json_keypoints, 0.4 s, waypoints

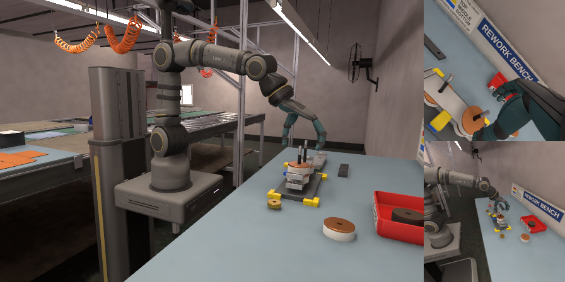R 483 -25 129, 0 0 -100, 100 0 0, 68, tips 12 -1 104, 18 79 105, 3 79 106. Base. Camera 582 -698 258, -45 87 -19, 89 46 0
{"arm": {"points": [482.8, -25.5, 248.6, 439.5, -25.1, 128.4, 527.0, -25.0, 128.8], "thumb": [12.4, -1.2, 104.2], "index": [17.7, 78.6, 104.9], "middle": [3.0, 79.1, 105.7]}, "base": [0.0, 0.0, 0.000]}

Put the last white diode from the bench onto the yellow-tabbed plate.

{"arm": {"points": [513.9, -76.3, 256.4, 470.6, -75.7, 136.3, 557.9, -75.7, 136.6], "thumb": [12.4, -1.3, 104.3], "index": [17.6, 78.8, 104.8], "middle": [3.1, 79.4, 105.7]}}
